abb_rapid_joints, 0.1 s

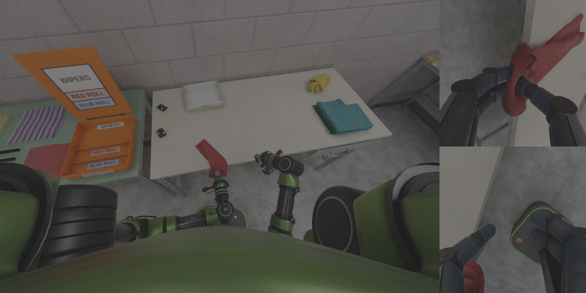R joints 15 -24 129 36 -75 123, 381 -231 882, 14 2 -99, -75 -65 -12, 43, tips 0 -30 145, 12 29 147, -12 29 147. L joints -77 -20 108 -78 -87 -89, 328 13 851, 60 11 -79, 78 14 61, 1, tips 0 9 146, 12 -9 148, -12 -10 148. Torso joints 658. Base. Head 0 62. Camera 95 0 1645, 47 0 -88, 0 -100 0
T_ROB_R: MoveAbsJ [15.4,-23.5,128.8,36.3,-75.0,122.7], vmax, fine, tool0;
T_ROB_R: g_MoveTo 42.5;
T_ROB_R: Set_thumb [0.0,-30.5,145.2];
T_ROB_R: Set_index [11.5,29.1,146.9];
T_ROB_R: Set_middle [-11.5,29.2,146.8];
T_ROB_L: MoveAbsJ [-76.7,-19.6,107.5,-77.9,-86.7,-88.9], vmax, fine, tool0;
T_ROB_L: g_MoveTo 1.5;
T_ROB_L: Set_thumb [0.0,9.3,145.6];
T_ROB_L: Set_index [11.5,-8.8,147.6];
T_ROB_L: Set_middle [-11.5,-9.7,147.5];
Set_torso [658.2];
Set_base [0.0,0.0,0.0];
Set_head [0.0,62.0];

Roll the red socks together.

T_ROB_R: g_MoveTo 42.0;
T_ROB_R: Set_thumb [0.0,-30.7,145.1];
T_ROB_R: Set_index [11.5,28.6,147.4];
T_ROB_R: Set_middle [-11.5,28.5,146.1];
T_ROB_L: MoveAbsJ [-69.0,-19.5,114.7,-66.0,-82.3,-99.2], vmax, fine, tool0;
T_ROB_L: g_MoveTo 0.0;
T_ROB_L: Set_thumb [0.0,-24.7,122.9];
T_ROB_L: Set_index [11.5,18.6,132.1];
T_ROB_L: Set_middle [-11.5,18.1,132.1];
Set_base [-0.2,0.0,0.0];
